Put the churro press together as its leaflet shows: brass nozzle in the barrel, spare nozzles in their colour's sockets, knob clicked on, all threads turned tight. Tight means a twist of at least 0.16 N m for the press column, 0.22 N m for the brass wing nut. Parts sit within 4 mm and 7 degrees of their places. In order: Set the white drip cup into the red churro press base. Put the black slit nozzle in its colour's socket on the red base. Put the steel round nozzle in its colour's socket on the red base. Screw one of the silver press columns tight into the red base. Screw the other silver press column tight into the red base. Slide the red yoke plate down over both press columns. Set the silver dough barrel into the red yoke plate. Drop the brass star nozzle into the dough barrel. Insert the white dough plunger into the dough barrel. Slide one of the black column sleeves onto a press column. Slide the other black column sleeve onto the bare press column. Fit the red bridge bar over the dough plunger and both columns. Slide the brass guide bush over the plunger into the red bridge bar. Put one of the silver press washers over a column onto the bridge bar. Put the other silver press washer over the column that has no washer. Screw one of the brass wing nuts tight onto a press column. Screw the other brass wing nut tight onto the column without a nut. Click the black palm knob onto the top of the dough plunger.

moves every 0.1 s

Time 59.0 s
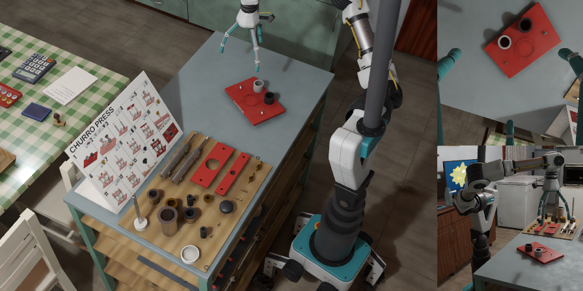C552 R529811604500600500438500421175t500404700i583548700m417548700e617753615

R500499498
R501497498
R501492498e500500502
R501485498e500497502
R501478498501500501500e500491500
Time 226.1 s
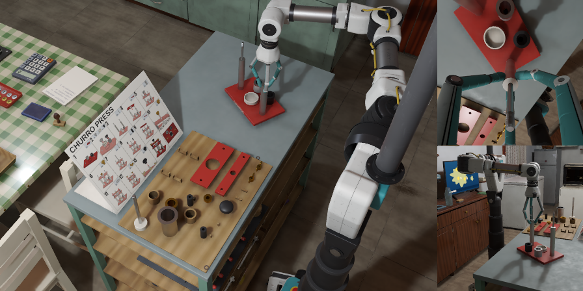C552 R546825573500600500579500439020t500484699i515507699m485509699e633743556

R500498496500571500500e498499500
R500498496500571500500e498498500
R499498497500571500500e499498500
R500498497499571500500i480495492m515486493
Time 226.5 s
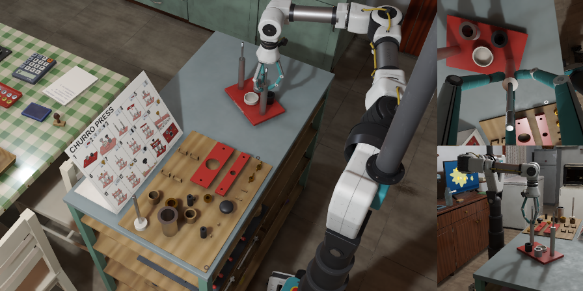C552 R546825573500600501512501401020t500484699i516505699m487510699e633742556

R500498497499568500500i478497492m512484493
R500498497500550500500i477500493m510482494
Ri477504494m509478494
Rt500515495i477506494m508476493
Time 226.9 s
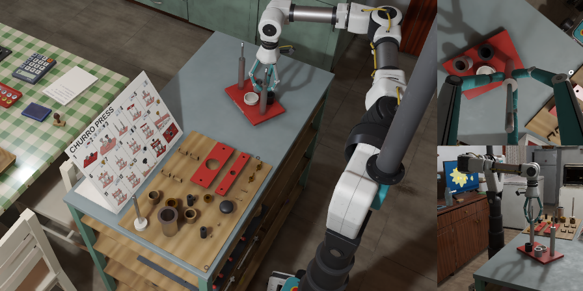C552 R546825572500600500453500412019t500484699i515501698m489513699e633742556

Ri479507494
hold
hold
R499498498500516501500t501521492i471504491m513469489
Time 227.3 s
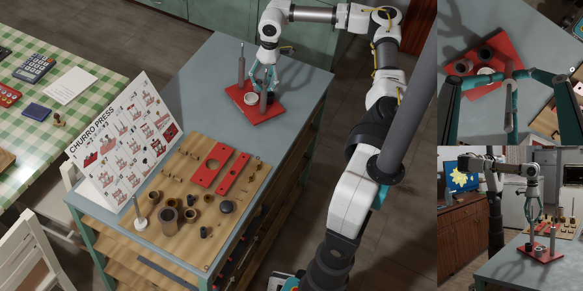C552 R546825572500600500451500413019t500484699i514502698m489513699e633742556

R499498498500529501500t501523492i469503490m515467488
R498498498500529501500t501523491i469504489m515466487
Rt501522492i469505490
hold
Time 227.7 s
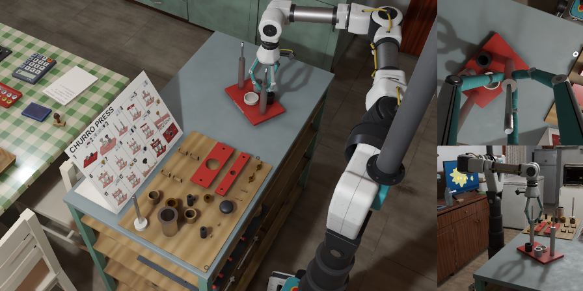C552 R546825572500600500430500428018t500484699i513501698m489514699e633743556

hold
hold
Rt501523491i470507490
Rt501512496i488499496m511486495
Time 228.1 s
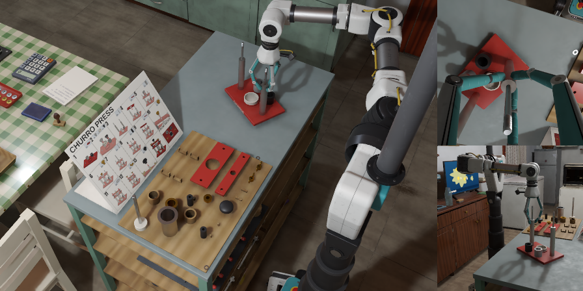C552 R546825572500600500429500430018t500484699i512501698m488514699e633743556

Rt500499500i501500500m501500500
Ri501501500m499500500
Rt500499500i500502500m498500500
R499498499500500500500t500499500i500503500m497500500
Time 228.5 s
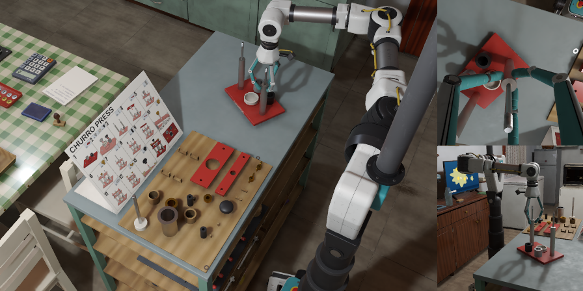C552 R546825572500600500428500430024t500481699i516500698m488515699e633743556

Rt500498500i500503500m497501500
Rt500495500i504508501m494500501
Ri505511501m494498501
Rt500498500m496497500
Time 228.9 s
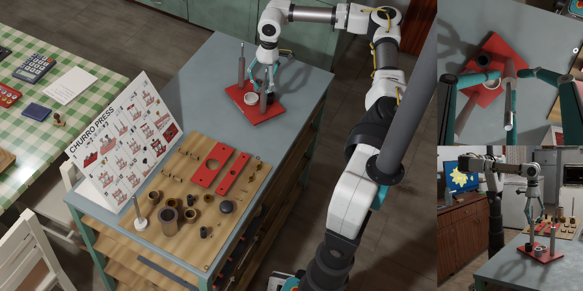C552 R545825572500600500428500430034t500476699i520511699m481514700e633743556

Ri501503500m498498500
R501498498500492500500e500498500
R501498498500479500500m499499500
R500498498500474500500
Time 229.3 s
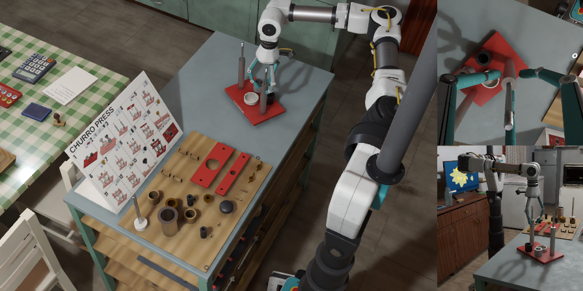C552 R546825572500600500437500422035t500476699i521512699m480512700e633742556

R500499499500480500500
R500499499
hold
hold
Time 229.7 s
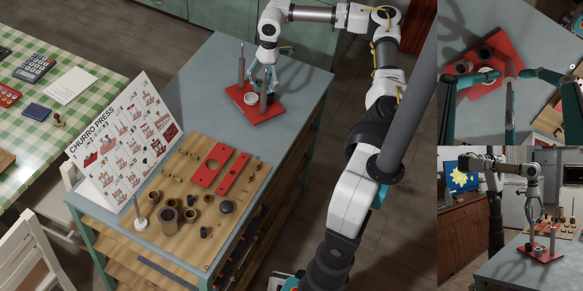C552 R546825572500600500448500415035t500476699i521512699m480512700e633742556

hold
R500498499
Rt500502500i498499500m502498500
Rt500505500i497498500m504497500
R500498499i497498500m504498500
Rt500505500i497498500m505498500
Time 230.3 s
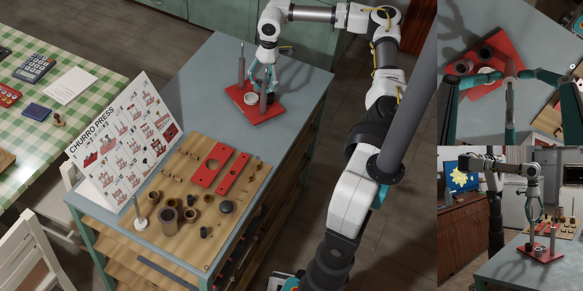C552 R545825573500600500448500415027t500480699i518510699m483509700e632742556

Rt500505500i497498500m505498500
Rt500499500i497498501m504497500
Rt500502499i499500500m502499499
Rt500511496i489494496m512493495
Rt500520493i478488490m522487490
Rt500525491i472484487m529483486
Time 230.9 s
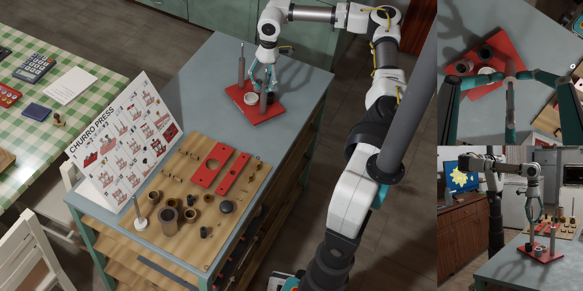C552 R545825573500600500448500415020t500483699i515509699m487508699e632742556

R501498498501503500500t500523491
R501498498501520500500t500523492
R501498498500540500500i473483487
R501498498500555500500t500522492m527482487e502499499
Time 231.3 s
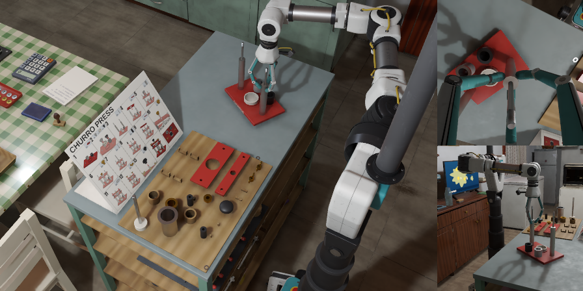C552 R545825573500600500434500425019t500484698i517507699m490510699e633742556

R501498497500559500500i470487487m524480487
R501498497500545500500i468490487m521477488
R501497496i465494487m517474488
Ri464498487m514472488
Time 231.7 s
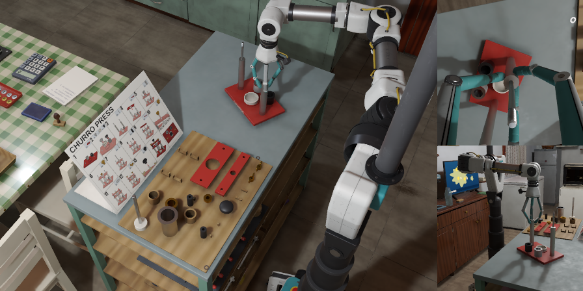C552 R545825573500600500405500468020t500484698i519500698m494513698e633742556

R500497496500504500500i463500487m514470488
Ri465501487m516468487
Rt501522492i465502488m516466487
Rt501522492i464504487m515465486
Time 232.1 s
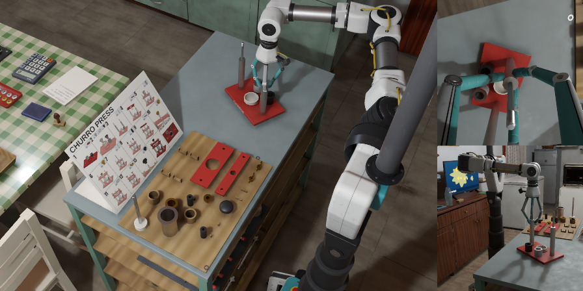C552 R546825573500600500404500471020t500484698i517501698m492513698e632742556

R500497498500507500500t501522492i464505488m515464486
R500497498500518500500
R500497498500522500500t501522492i464507488
R500497498500518500500
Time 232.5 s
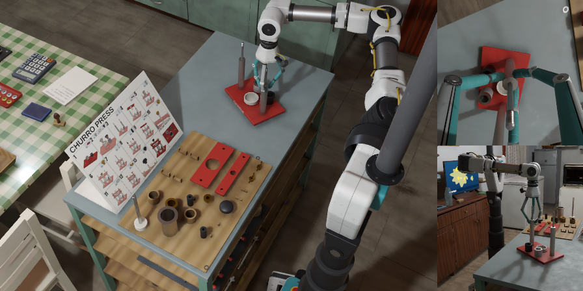C552 R546825572500600500401500486019t500484698i515503698m492514699e632742556

hold
hold
hold
hold
R500498500501503501500t501527490i462505485m519458482
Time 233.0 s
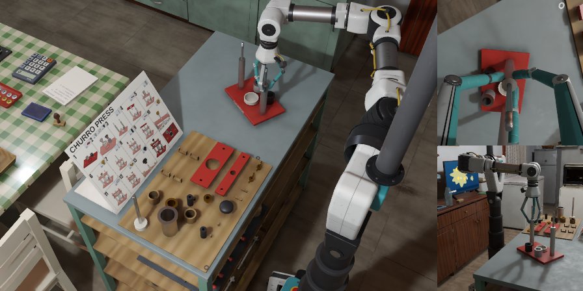C552 R546825572500600499400500491018t500484698i514503698m492514699e632742556

R500498500501506501500t501530488i458504483m522455479
R500498500501511500500t501531487i457504482m522454478
R499498500500515500500t501531487i457505482m522453478
R499497500500513500500t502530488
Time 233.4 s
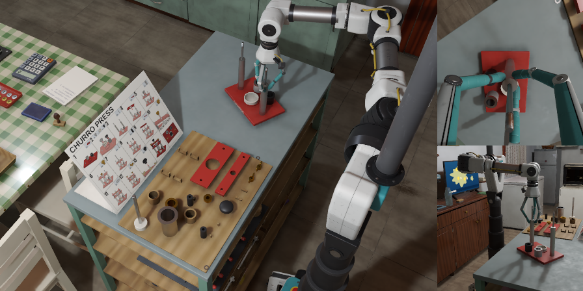C552 R546825572500600500400500502018t500485698i514502697m494516698e633742556

Rt502529488
Rt502529488
Rt502529488
Rt502529488
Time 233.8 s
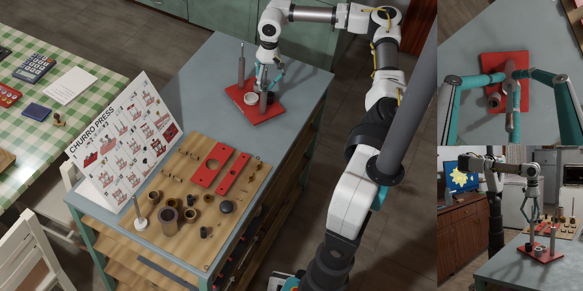C552 R546825572500600500400500506018t500485698i513502697m494516698e633742556

Rt502529488
Rt501515495i478501493m517478491
Rt500499500i501500500m501500500
Ri502501500m500501500
Rt500499500i501502500m498500500
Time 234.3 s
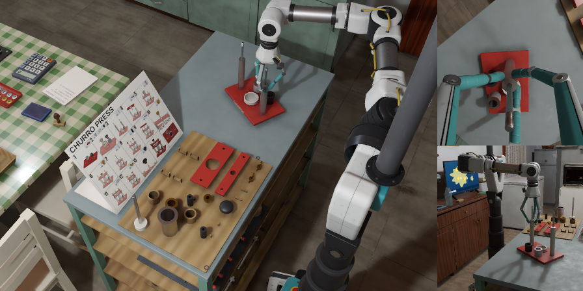C552 R546825572500600500400500507022t500482698i516501698m494518699e633742556

Rt500499500i500503500m497500500
Rt500499500i500503500m497501500
Rt500495500i504507500m491500500
Rt500493501i504509501m490497501
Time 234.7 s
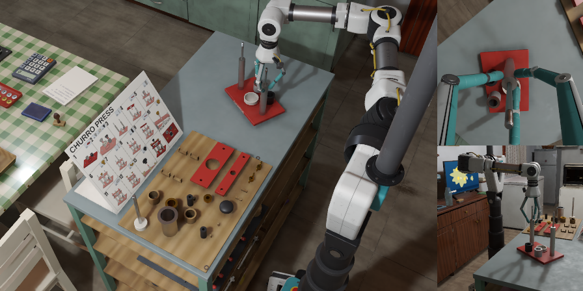C552 R545825573500600500400500507028t500479698i518505698m489518699e633742556

Rt500495501m491496501
Rt500500501i501503501m495497500
Rm498498500
Rt500501500m499499500
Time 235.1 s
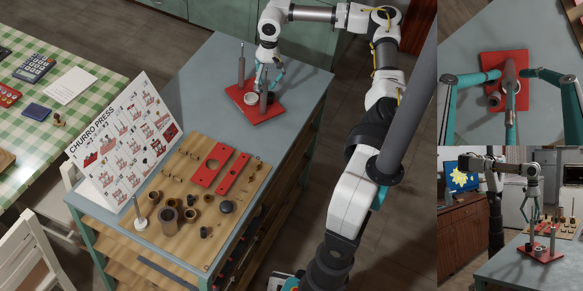C552 R545825573500600500400500507036t500476700i521512699m479513699e633742556

hold
hold
R500499498500478500500
R500499498500455500500e500499500
R501499499500436500500
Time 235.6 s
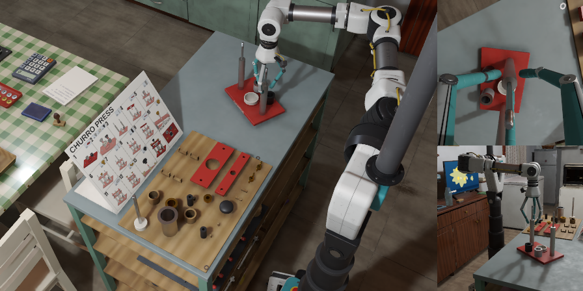C552 R545825573500600500402500479036t500476700i521512699m479513699e632742556

R501498499500429500500
R501499498500426500500
R500499498500426500500e500501500
R500499498500426500500
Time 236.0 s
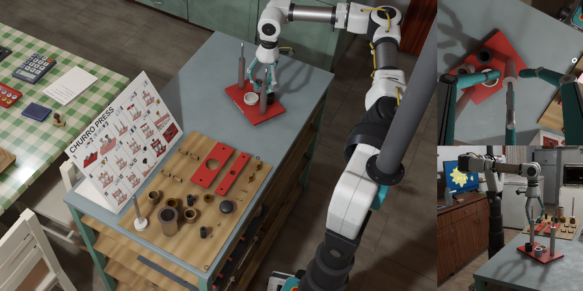C552 R546825573500600500448500414036t500476700i521512699m479513699e633742556

R500498498500430500500
R501498498501449500500
R501499498501471500500
hold
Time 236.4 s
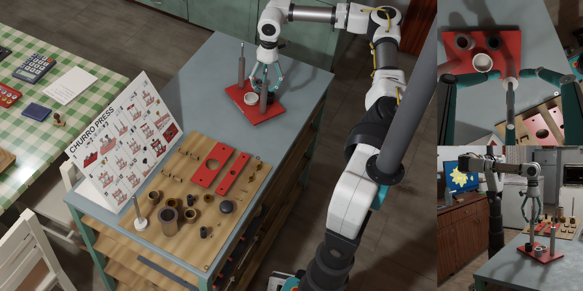C552 R546825573500600500500500400036t500476700i521512699m479513699e633742556

hold
hold
hold
R500489499
R500480499
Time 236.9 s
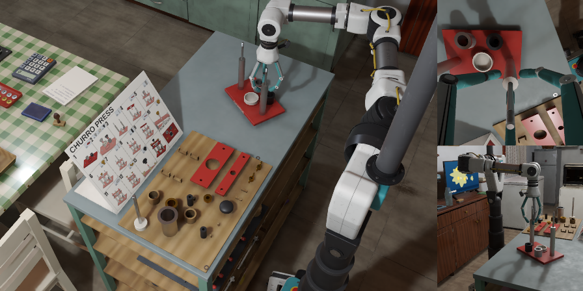C552 R546824573500600500501500400036t500476700i521512699m479513699e633742556

R500470498
R501466498e502492499
R501463498e501491499
R501462498e500490499
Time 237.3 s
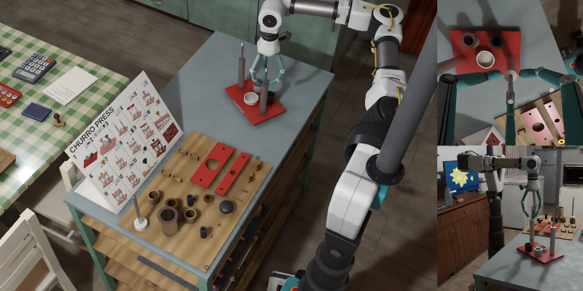C552 R546815573500600500501500400036t500476700i521512699m479513699e633740555

R500462498
R500462498500499500500t500497500i502502500m497501500
R500463498500498500500t500491500i507505500m492504500
R498468495500495500500t500487500i512507500m488506500
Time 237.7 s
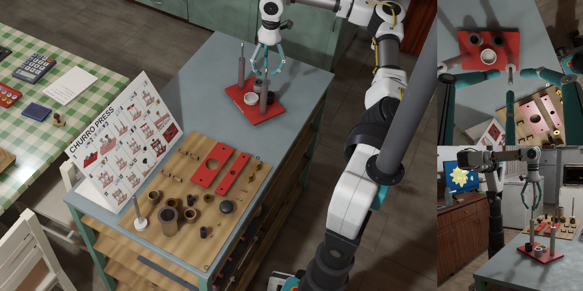C552 R545803573500600500502500400044t500471700i524514699m476514699e633737555

R491480485500490500500t500484500i514508500m486508500
R483496473500485500500t500484500i515508500m486508500
R474513461500481500500t500484500i515508500m485509500
R469526454500479500500t500484500i515508500m485509500e476500503
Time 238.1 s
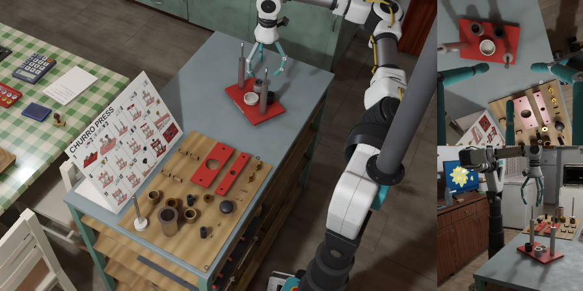C552 R541800566500600500516500401087t500450700i543525699m457525700e629736556

R466533450500478500500t500484500i514509500m485509500e471500503
R466537448500478500500e467499502
R466537447500477500500i505503500
R466537447499477500500
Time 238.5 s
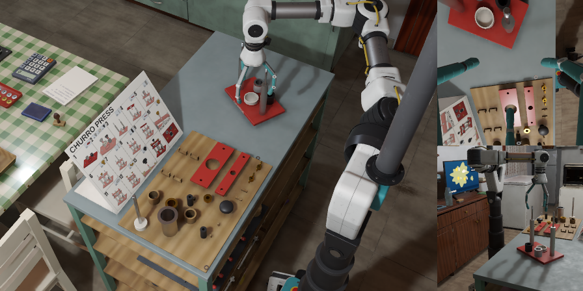C552 R530811551500600501540500408119t500434700i557533699m443533700e618735556

R466537448499477501500
R466537448499478501500
R466537448500478501500
R466537448500478501500
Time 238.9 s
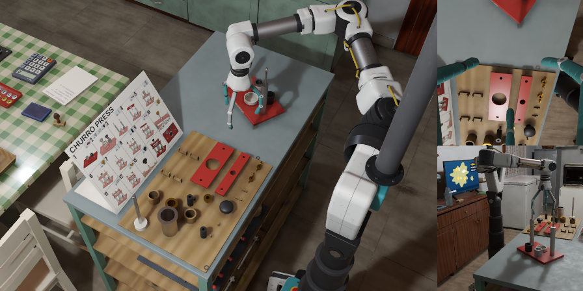C552 R518824534500600500562500421120t500434700i557533700m442533700e603737556

R466537448500478501500e450510491
R466537449500478500500
R468537451500478500500
R471538456500479500500
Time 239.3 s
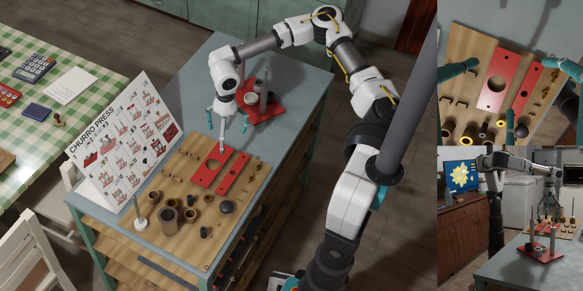C552 R507836518501600500579500439120t500434700i557533700m442533700e585740552

R479537467500485501500
R488533479
R495522490
R499511496
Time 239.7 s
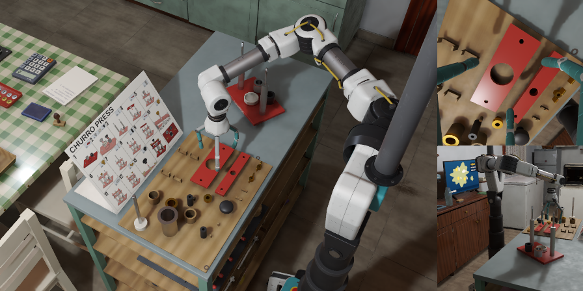C552 R501847510500600500587500450120t500434700i557533700m442533700e575746549

hold
hold
hold
R501506499
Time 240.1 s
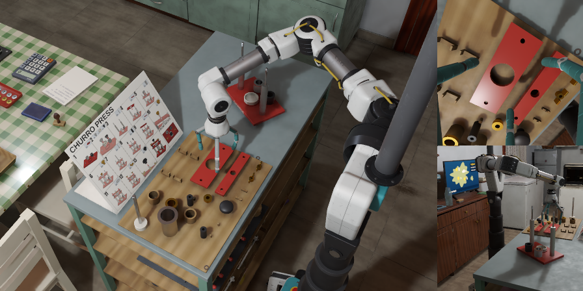C552 R501848510500600500587500450120t500434700i557533700m442533700e575747549

R501514498
R501522498
R500526498
R501524499
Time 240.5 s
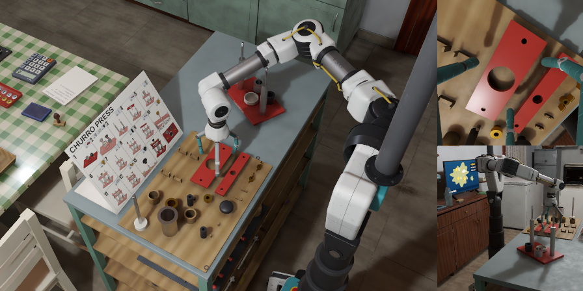C552 R501856510500600500587500450120t500434700i557533700m442533700e574750549

R501520499
R501511499
R501505498
hold
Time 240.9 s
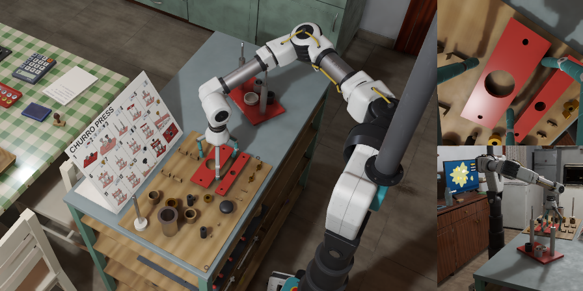C552 R501860510500600500587500450120t500434700i557533700m442533700e574752548

Rt500502500i498499500m502499500
Rt500504500i496498500m504497500
R500499499t500504500i496497500
Rt500504500i496497500m504497500
Rt500505500i496497500m504498500
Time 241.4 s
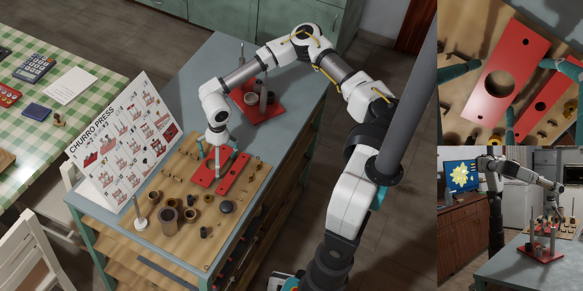C552 R501860510500600500587500450108t500439700i553530699m447530700e573752548

Rt500505500i495498500m504498500
Rt500505500i495498500m504498500
Rt500505500i496497500m504497500
Rt500505500i496497500m504497500
Rt500500499i501500500m504497500
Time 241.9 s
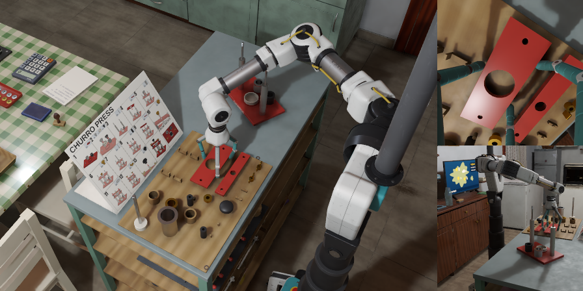C552 R501860510500600500587500450098t500445699i548528699m453528700e573753548

Rt500499500m504497500
Rm504497500
Rm504497500
Rt500506500i494496500m506496500
Rt500515499i482489499m516490499
Rt500523497i472484496m526484495
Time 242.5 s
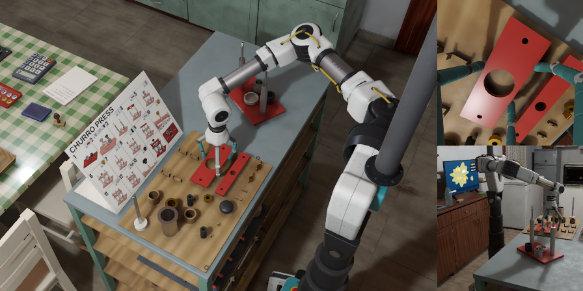C552 R501860510500600500587500450086t500446699i540526699m462526699e573753548

Rt500525497i477483496m524482495
Rt500532495i482480496m520479495
Rt500529496i489479497m513478496
Ri490478496m512476496
Ri490477496m511475496
Rt500530496i491477496m510475496
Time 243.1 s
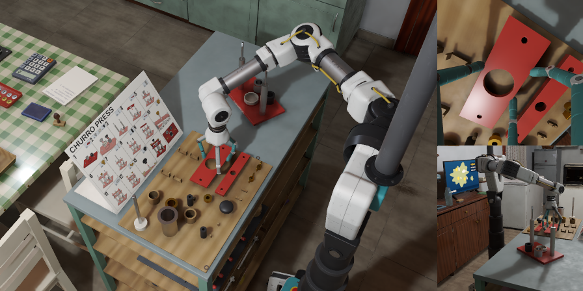C552 R501860510500600500587500450076t500446699i533524699m470524698e573753548

Ri492478497m508475496
hold
Ri493478497m507475496
R500494498i494478497m506475496
R500485498i495478497m505475496
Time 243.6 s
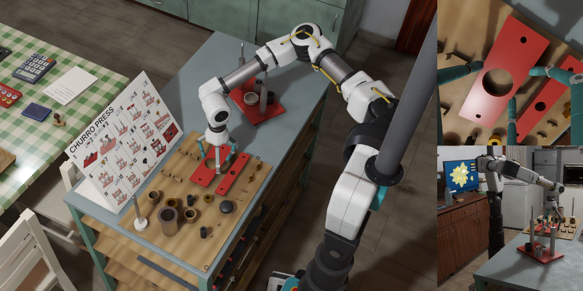C552 R501860510500600500587500450077t500444699i533523699m468522698e573753548

R501475501500498500500e508488504
R503467507500493500500i496478497e512482506
R507461518500488500500
R510457532500484500500
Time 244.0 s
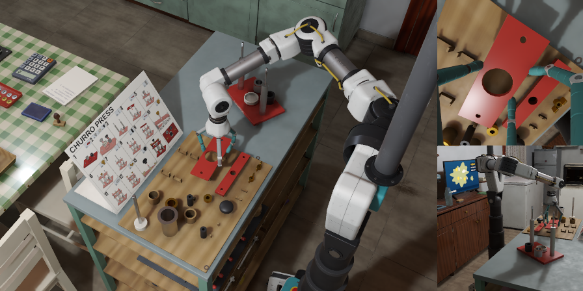C552 R502850513500600500590500457077t500444699i533522699m468522698e576748550

R514455544500482500500
R516455551500481500500
R517456554500480500500
R516457554500479500500
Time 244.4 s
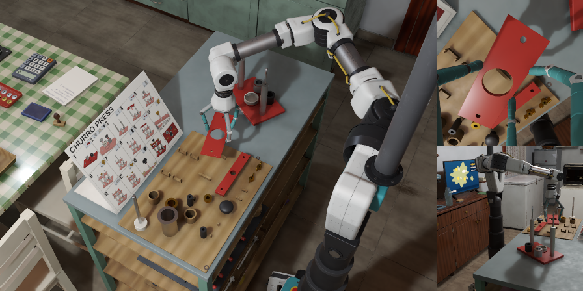C552 R507836530500600500597500478077t500444699i533522699m468522698e589742554

R516457554500479500500
R516457554500479500500e533489506
R516457554500479500500e528487504
R517457554501479500500
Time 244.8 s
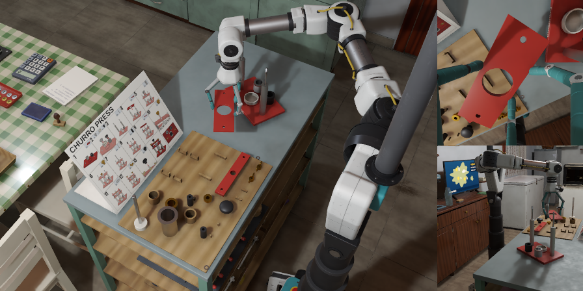C552 R512822548500600499600500501077t500444699i533522699m468522698e599738556

R517457554501479500500
R517457554501479500500
R517457555500480500500
R517457554500479500500
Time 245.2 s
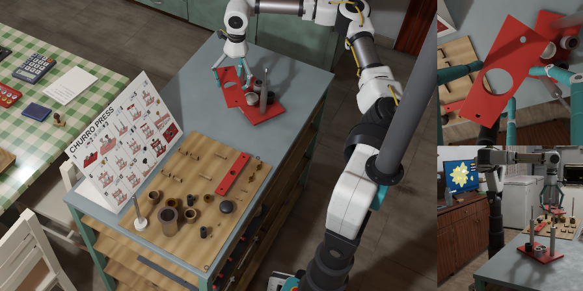C552 R518809566500600499597500524077t500444699i533522699m468522698e606735556

R516457553500480500500
R516459551501480500500
R513468544501483500500
R511482534501486500500
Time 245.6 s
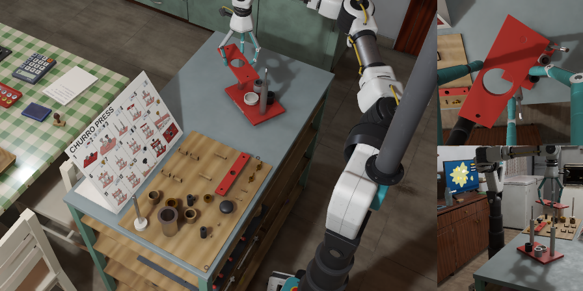C552 R523798583500600499590500544077t500444699i533522699m468522698e608733556

R507494521501491500500
R504499510
hold
hold
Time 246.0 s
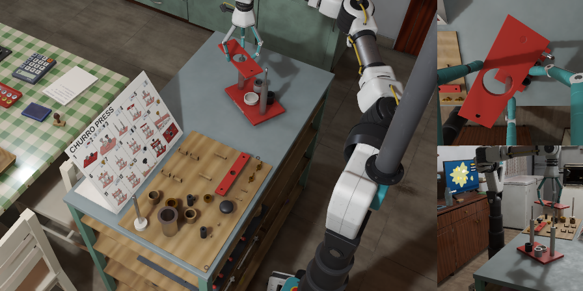C552 R524797587500600500587500549077t500444699i533522699m468522698e608733556

hold
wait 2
R508498503
R516498507
R527498514500499500500e519501501
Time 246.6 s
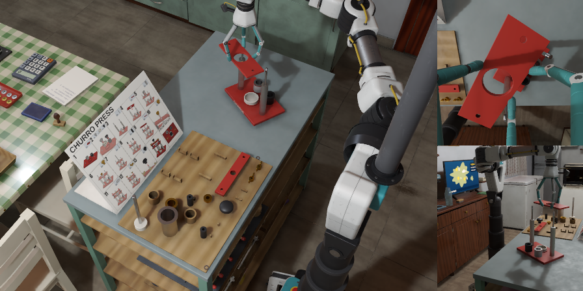C552 R526798588500600500587500549077t500444699i533522699m468522698e609733556

R533498517
R532498516
R526499513i497478497m506477496
R516501507
